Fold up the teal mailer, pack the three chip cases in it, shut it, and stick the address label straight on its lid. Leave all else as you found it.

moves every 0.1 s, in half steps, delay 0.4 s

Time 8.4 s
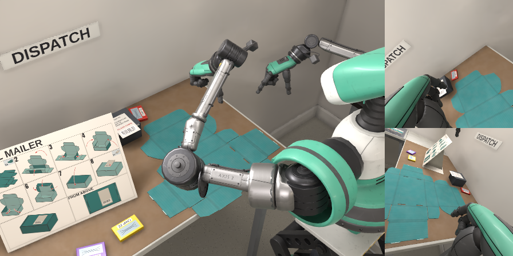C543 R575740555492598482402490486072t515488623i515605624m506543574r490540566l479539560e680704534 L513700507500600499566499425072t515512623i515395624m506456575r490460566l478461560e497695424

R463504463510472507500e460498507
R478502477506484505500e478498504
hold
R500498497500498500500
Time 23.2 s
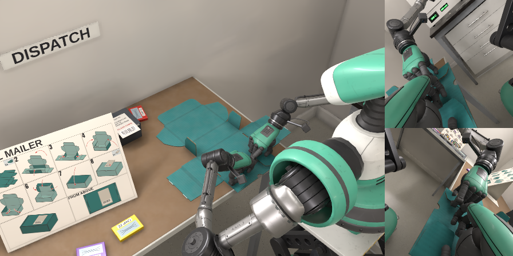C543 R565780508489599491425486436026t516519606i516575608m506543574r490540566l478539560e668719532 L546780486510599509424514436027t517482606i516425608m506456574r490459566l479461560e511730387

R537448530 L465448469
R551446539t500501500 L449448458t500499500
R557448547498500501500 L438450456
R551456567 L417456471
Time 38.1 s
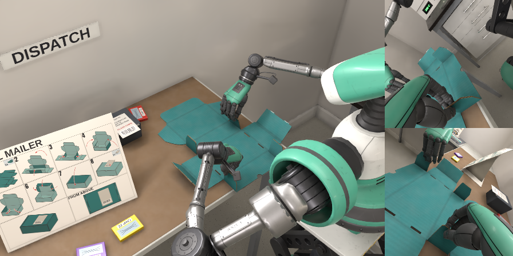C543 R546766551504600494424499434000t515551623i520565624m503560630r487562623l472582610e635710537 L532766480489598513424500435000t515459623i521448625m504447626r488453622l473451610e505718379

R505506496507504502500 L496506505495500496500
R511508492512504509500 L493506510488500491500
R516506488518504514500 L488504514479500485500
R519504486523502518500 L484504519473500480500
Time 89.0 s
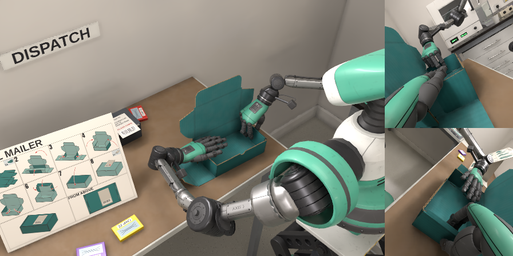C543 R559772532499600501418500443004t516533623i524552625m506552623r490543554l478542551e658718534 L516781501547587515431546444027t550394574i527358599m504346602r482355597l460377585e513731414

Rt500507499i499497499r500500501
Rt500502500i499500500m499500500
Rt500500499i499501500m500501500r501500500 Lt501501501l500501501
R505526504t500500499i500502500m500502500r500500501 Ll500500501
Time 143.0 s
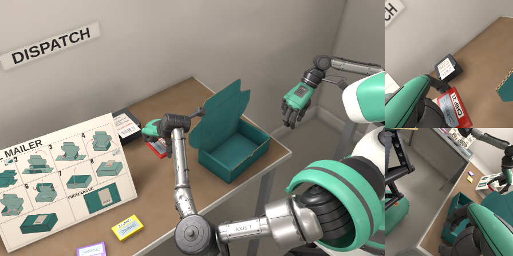C543 R592744521500600501425500434032t515523624i524570626m506570625r490540567l479540559e688701520 L476742488497600503561504421081t515501625i523404627m506406626r490458556l478459551e505712386

hold
hold
hold
hold
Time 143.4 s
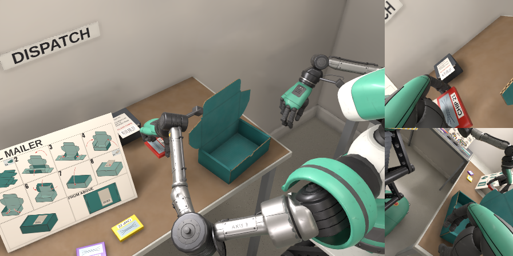C543 R591744522500600500425500434032t515523624i524570626m506570625r490540567l479540559e687701520 L475742489498600503561504421081t515501625i523404627m506406626r490458556l478459551e505712387

L520496460499512498500
L543494419497524500500
L560494406497540500500
L573496420498554497500
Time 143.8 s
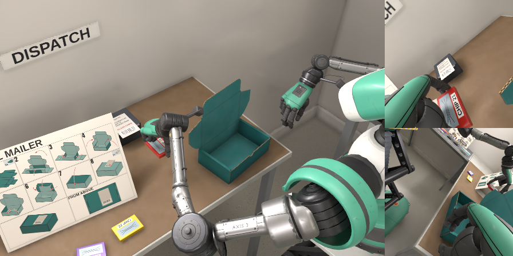C543 R591744522500600500425500434032t515523624i524570626m506570625r490540567l479540559e688701520 L475742489498600503561504421081t515501625i523404627m506406626r490458556l478459551e505712387

L586498445498564497500
L596498472499572498500
L600498501499574498500t499486501r499499500l500499500
L602498524500572497500
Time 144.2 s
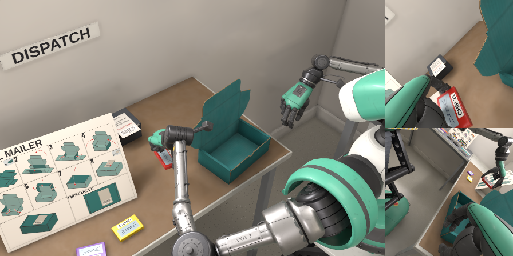C543 R592744521500600500425500434032t515523624i524570626m506570625r490540567l479540559e688701520 L485741475498600502542502409081t515501625i523404627m506406626r490458556l478459551e505709372

L598500545502566499500
L591502560502560499500
L584502570502552499500
L577504578502544499500e507526604
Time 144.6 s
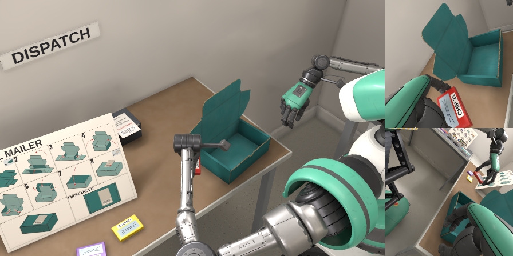C543 R592744521500600500425500434032t515523624i524570626m506570625r490540567l479540559e688701520 L502741470499600501500501400081t515501625i523404627m506406626r490458556l478459551e506705363

L570508582500538500500e511518606
L565514586502532499500
L558524586502526499500
L549536583503520500500
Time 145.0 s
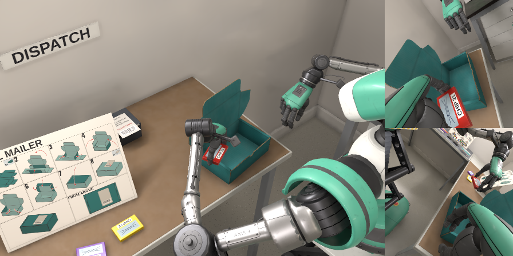C543 R592744521500600500425500434032t515523624i524570626m506570625r490540567l479540559e688701520 L522742482501600502457502410081t514501625i523404627m506406626r490457556l478458551e506713380

L535560568503512500500
L524582549503506500500
L512598526
L503602510
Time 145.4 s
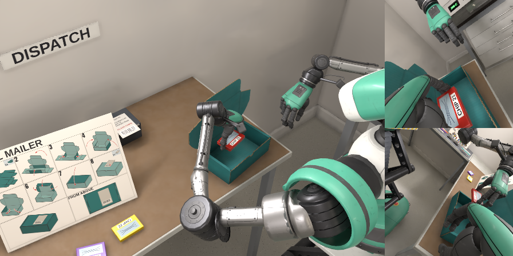C543 R592744522500600500425500434032t515523624i524570626m506570625r490540567l479540559e688701520 L537746502502600502434503425081t514501625i523404627m506406626r490457556l478458551e510717402

L498586501
L497562500
L499540498
L499524498t501486501
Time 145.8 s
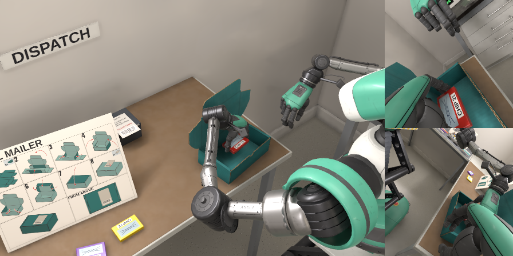C543 R592744522500600500425500434032t515523624i524570626m506570625r490540567l479540559e688701520 L541764511502600502431503428081t514501625i523404627m506406626r489457556l478458551e517721413

L500512500
L500502500
hold
hold
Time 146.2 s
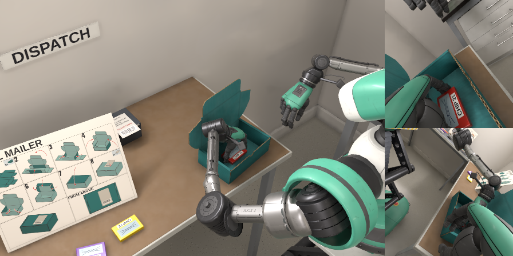C543 R592744522500600500425500434032t515523624i524570626m506570625r490540567l479540559e688701520 L541776511502600503431503428081t514501625i523404627m506406626r489457556l478458551e520726412

hold
hold
L499498498
L500498497
L500498497
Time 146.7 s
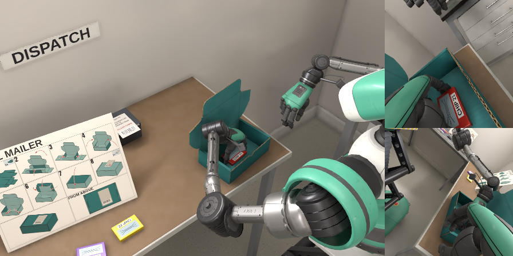C543 R592744522500600500425500434032t515523624i524570626m506570625r490540567l479540559e688701520 L541777511502600503431503427081t515501625i523404627m506406626r489457556l478458551e521727412

hold
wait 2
R487486502493538500500t500494501i500506500m500506501 Lt500493501i500501500m500505500
R475470506484576499500t500488501i500512500m500512501 Lt501500500i500499500m500501500
R468460511483592500500t500483500i500517499m500517500 Lt500501500m500499500
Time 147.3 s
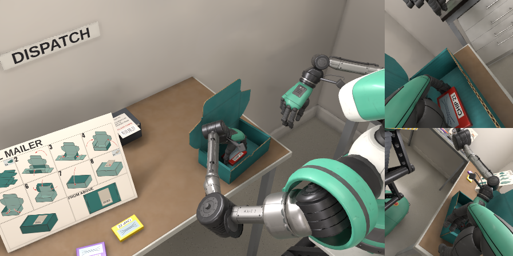C543 R592744522500600500425500434032t515523624i524570626m506570625r490540567l479540559e688701520 L541777511502600503431504427081t515501625i523404627m506406626r490457556l478458551e520727412

R467458512483594500500t500482500i500518500m500518500 Lt500501500i500498499m500498500
R463452517481594501500 L500496500t500501500m500497500
R457446526481592501500 L500490500t500502500m500497500
R447436539483590500500t500497500 L500474500t500502500i500497499m500497500
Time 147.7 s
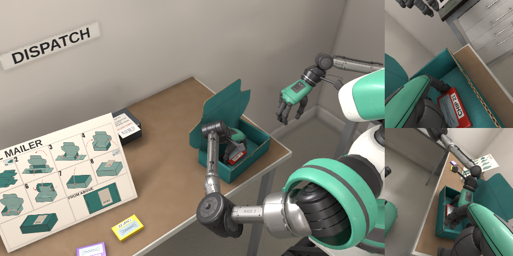C543 R588740522499600494407497464047t515516625i524578626m506578626r490540567l479540559e690699519 L541777511502600503431504427083t515503624i523404627m506406626r489457556l478458551e520727412

R435432553484584499500 L499454498
R423440571487566499500e404514535 L496416495t500502500i500493498m500496500r500502502l500501501e476468501
R414458583493544500500e392508532 L488386487t500502500i501491498m500496500r500501504l501502505
R409488586497522500500e391508523 L469388461500496500500i501491498r501503505l500501503
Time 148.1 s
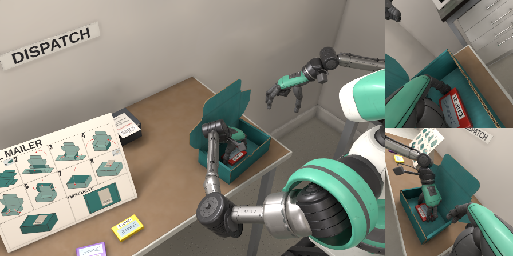C543 R581731526492598485403496522076t515501625i524593626m506592626r490540567l479540559e691696519 L541776511502600503431504427086t515505624i523405627m506403626r489457556l478458551e520726412

R413512581500508500500e401510513 L449412433497492500500r500501506l501502506
R444514549 L429442410497488500500i500498499
R479506515 L418468399499484498500r500499503
L412486393499480498500r500500502l500500502
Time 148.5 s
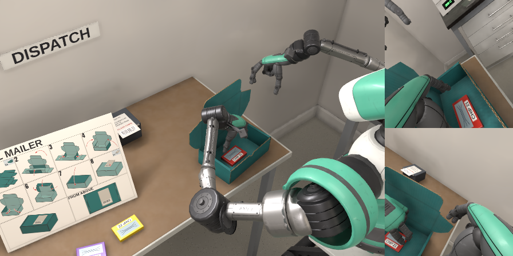C543 R563719542482597481426499567078t515500625i524593626m506593626r490540567l479540559e673699526 L539756509502600503432504427093t515508624i523402627m506399626r490459559l478460553e515721411

R503500498500502500500 L410494395499476498500r500500502
L408500399497472500500
L405502401497470500500r500500501
L403504402497466500500l501500501e504442390
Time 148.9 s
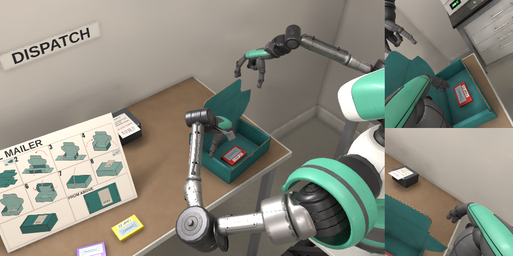C543 R553721551482597481427500568078t515500625i524593626m506593626r490540567l479540559e659700528 L526746493502600503438503422095t515508624i524398625m506398626r490460564l479461558e507716394

L401506402499462498500
L400506404499456498500
L398506408497452500500
L396510415497446500500
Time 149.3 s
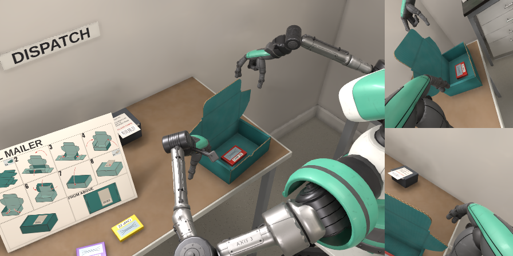C543 R553721551482597481428500569078t515500625i524593626m506593626r490540567l479540559e659700528 L507745471501600503454503411095t515508624i524398625m506398626r490460566l478461559e506710369

L392514423497438500500
L387522434497428500500
L388534446496422501500
L407564471496426501500
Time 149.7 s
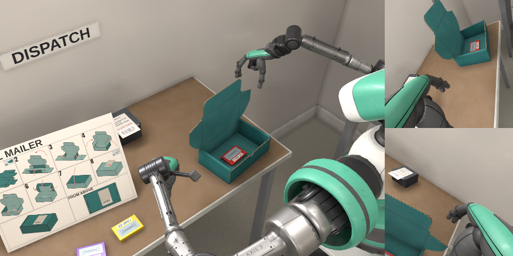C543 R553721551482597481428500569078t515500625i524593626m506593626r490540567l479540559e659700528 L484746449501600502489502401095t515508624i523398625m506398626r490460566l479461560e509694349

L432586495498436501500
L465564506500462503500
L489526505500486503500
hold
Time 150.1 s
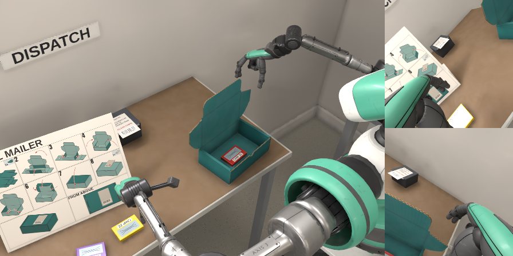C543 R553721551482597481428500569078t515500625i524593626m506593626r490540567l479540559e659700528 L463750436501600501534500406095t515508624i523398625m506398626r490460566l479461560e511684343

hold
hold
hold
hold
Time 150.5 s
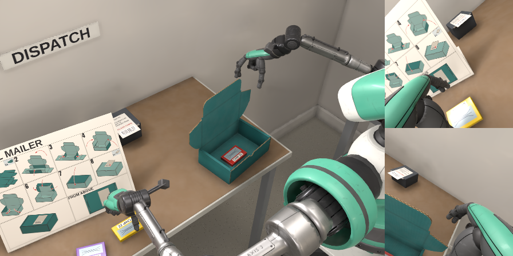C543 R553721551482597481428500569078t515500625i524593626m506593626r490540567l479540559e659700528 L453763436500600500561500421095t515508624i523398625m506398626r490460566l479461560e510693347

L501502502
hold
hold
hold
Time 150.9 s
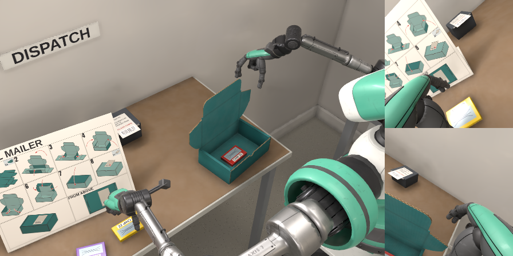C543 R553721551482597481428500569078t515500625i524593626m506593626r490540567l479540559e659700528 L454763436500600500561500421095t515508624i523398625m506398626r490460566l479461560e510693347

L499536498500498500500t500495500i500506500m500504499
L499572498
L500576500499498498500t500495500m500505500
L498554501t500496500i500505500m500506500
L501528502t500495500i500505500m500506500
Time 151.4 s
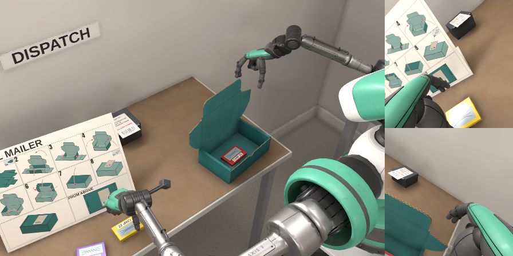C543 R553721551482597481428500569078t515500625i524593626m506593626r490540567l479540559e659700528 L454763436500600500561500421095t515508624i523398625m506398626r490460566l479461560e510693347

Lt500495500i500505500m500505500
Lt500495500i500505500m500506500
Lt500495500i500505500
Lt500495500i500505500m500505500
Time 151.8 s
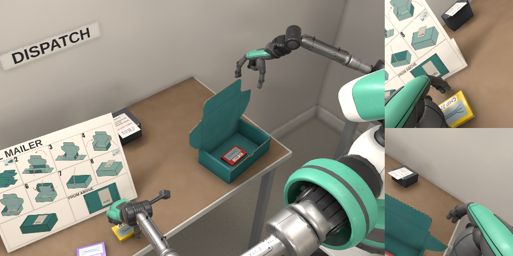C543 R553721551482597481428500569078t515500625i524593626m506593626r490540567l479540559e659700528 L453776436500600500562499421083t515502624i523405625m506404625r490460566l479461560e510701350

Lt500495500i500505500m500505501
Lt500495500i500505500m500505501
Lt500495500i500505500m500505500
Lt500496500i500505500m500505500
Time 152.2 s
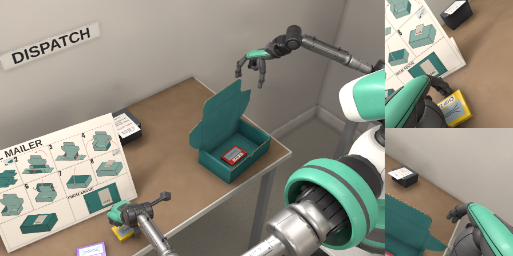C543 R553721551482597481428500569078t515500625i524593626m506593626r490540567l479540559e659700528 L454777436500600500562500421071t515496624i523412625m506409625r490460566l479461560e510701350

Lt500496500i500505500m500505500
Lt500495500i500505500m500505500
Lt500501500i501500500m500505500
Lt500501500i500499500m500505500
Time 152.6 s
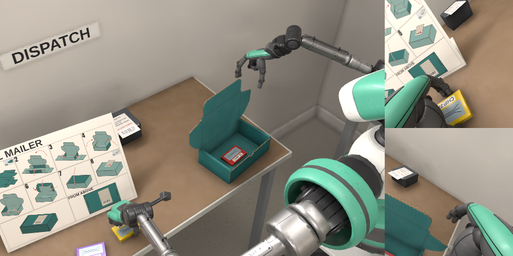C543 R553721551482597481428500569078t515500625i524593626m506593626r490540567l479540559e659700528 L453777436500600500562500421061t515491624i523418625m506413625r490460566l479461560e510701350

L499500498m500505500
L499488498m500505500
L499470498m500505500
L500438500t500499500m501500500
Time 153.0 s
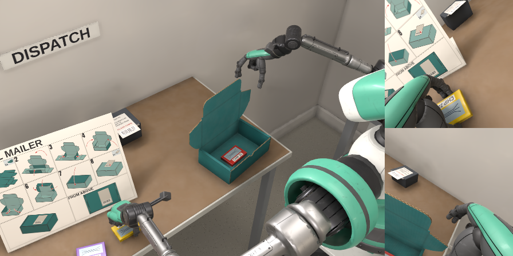C543 R553721551482597481428500569078t515500625i524593626m506593626r490540567l479540559e659700528 L454777436500600500562500421055t515489624i524421625m506417625r490460566l479461560e510701350

L500420500t500493500i500503500m500501500r500500499l500500499
L501442502t501487499i500506500m500504499r500500497l500500497
L501476502t501484498i500507499m499507498
L500498500r500500497l501500497
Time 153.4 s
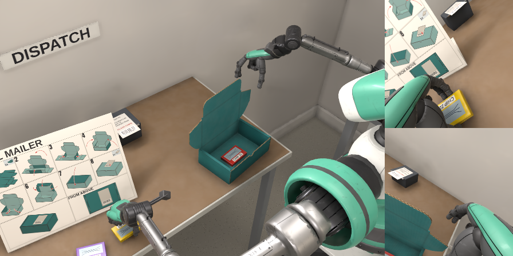C543 R553721551482597481428500569078t515500625i524593626m506593626r490540567l479540559e659700528 L453775436500600499562500421055t515491624i523420625m506422625r490460566l479461560e510700349

Lt500485498i499509499m500509498r500500497l501499497
hold
Lr500500497l500500498
L513474498500498500500r500499497l500500498
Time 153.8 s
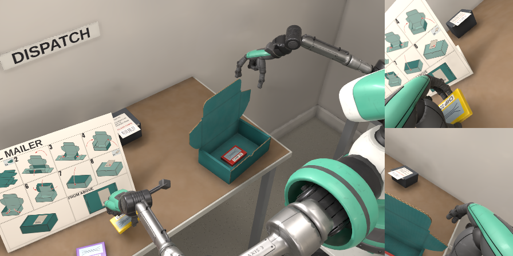C543 R553721551482597481428500569078t515500625i524593626m506593626r490540567l479540559e659700528 L454764436500600500562500421052t515488624i524421626m506421625r490460564l479461558e510694347

L534428495500496500500
L564408506500494500500
L594426527500492500500r500499498l500499498
L611454550500492500500
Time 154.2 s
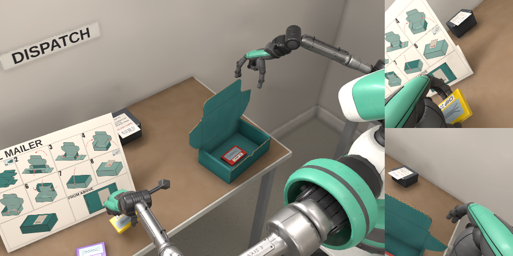C543 R553721551482597481428500569078t515500625i524593626m506593626r490540567l479540559e659700528 L453764436500600500562500421051t515488624i523422625m507422625r490460561l479460555e510694347

L613472566500494500500
L607482578500494500500t502484498r499499499l500499499e481576539
L603486583e479600563
L602490589502496499500
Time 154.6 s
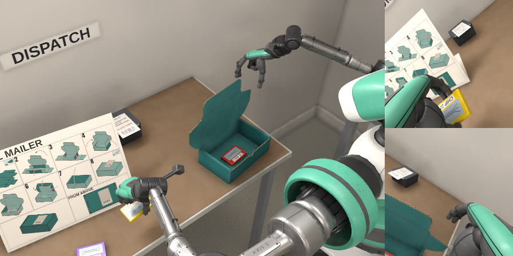C543 R553721551482597481428500569078t515500625i524593626m506593626r490540567l479540559e659700528 L466749438500600500565500424051t515488624i523422625m507422625r490459558l479460553e512682343

L602494592499496498500
L599496594499496498500
L597498598500498500500
L595502599500498500500
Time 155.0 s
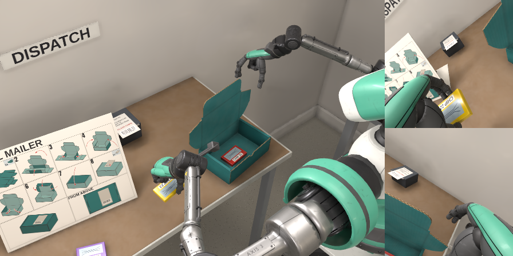C543 R553721551482597481428500569078t515500625i524593626m506593626r490540567l479540559e659700528 L489745454499600500568500427051t515488624i523422625m507422625r490458556l478458551e509696350

L594502597
L592506599500498500500e531528631
L589512601e539516625
L586522601e548514613
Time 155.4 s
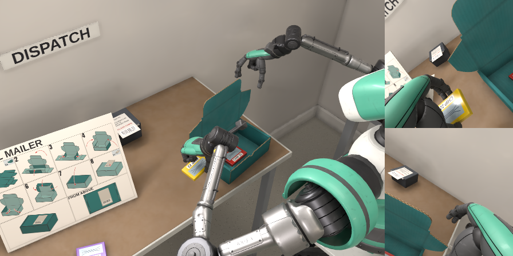C543 R553721551482597481428500569078t515500625i524593626m506593626r490540567l479540559e659700528 L507744471500600500570500429051t516488624i523422625m507422625r490458556l478458551e508717375

L581538597e557514597
L564566577t500485499r500499499e553518565
L538598549e541526525
L517606523503500500500e528530497
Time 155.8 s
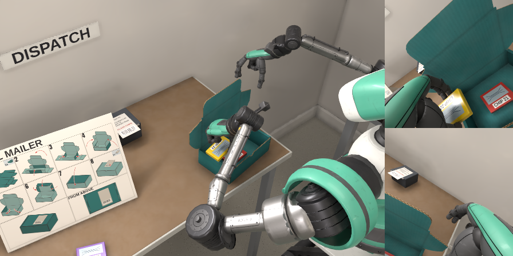C543 R553721551482597481428500569078t515500625i524593626m506593626r490540567l479540559e659700528 L526745492500600499572500430051t516488624i523422625m507422625r490458556l478458551e514724403

L504584505e516524488
L499554498
L498534497
L499518498
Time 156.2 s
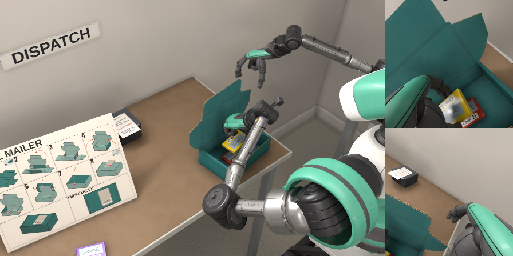C543 R553721551482597481428500569078t515500625i524593626m506593626r490540567l479540559e659700528 L542759512500600499572499430051t515488624i523422625m507422625r490457556l478458551e525727418

L499508498
hold
hold
hold
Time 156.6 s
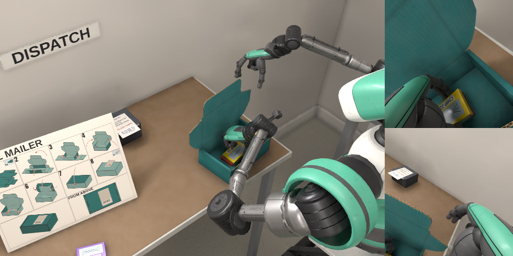C543 R553721551482597481428500569078t515500625i524593626m506593626r490540567l479540559e659700528 L542772512500600500572500430051t515488624i523422625m507422625r490457556l478458551e528731417

hold
Lt500488499i500505499m499506499
Lt500496500i500502500m500502500
Lt500501500i500499500m500499500
Lt500501500i500499500
